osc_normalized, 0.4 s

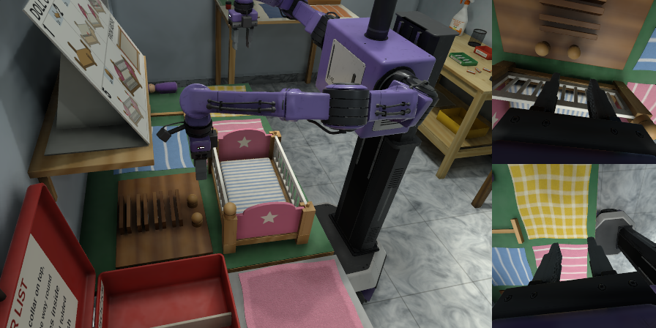R 349 -370 252, 0 0 -100, -100 -9 0, 43. L 608 165 136, -1 0 -100, -7 -100 0, 46. Base. Camera 734 933 793, -24 -73 -63, -96 27 5

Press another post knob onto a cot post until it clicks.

[0.000, 0.000, 0.000, 0.000, 0.000, 0.000, 0.08, 0.101, 0.009, -0.246, 0.000, 0.000, 0.000, 0.03, 0.000, 0.000, 0.000]
